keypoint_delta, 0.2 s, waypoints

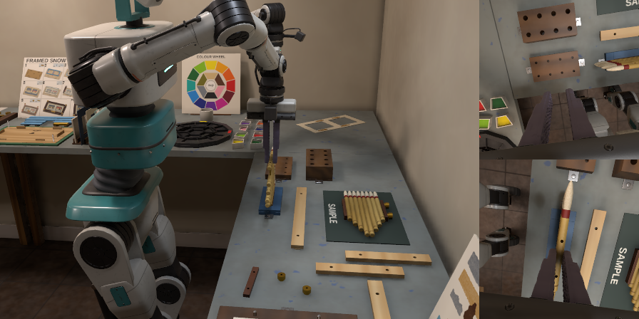R 75 489 1235, -1 100 -1, 99 1 -14, 11. L 95 379 1467, 0 100 0, -13 0 -99, 24. Base. Camera 628, -1 37 93, 100 3 0

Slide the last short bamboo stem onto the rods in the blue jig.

R500507500511500499489500502 B500500500
